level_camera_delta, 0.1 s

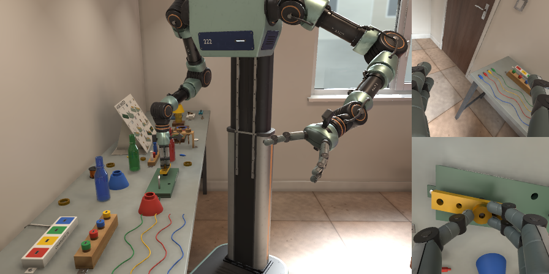R -188 506 1317, 0 100 -3, 19 -3 -98, 16, tips 0 -17 145, 12 17 146, -12 17 146. L 204 276 749, -79 29 -54, -61 -32 73, 126, tips 0 75 145, 12 -74 147, -12 -74 147. Base. Camera 577, -1 28 96, 100 2 0

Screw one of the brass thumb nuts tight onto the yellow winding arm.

R500499498499559500485t500517493i500489496m500488495 L500500500500500500500 B500500500
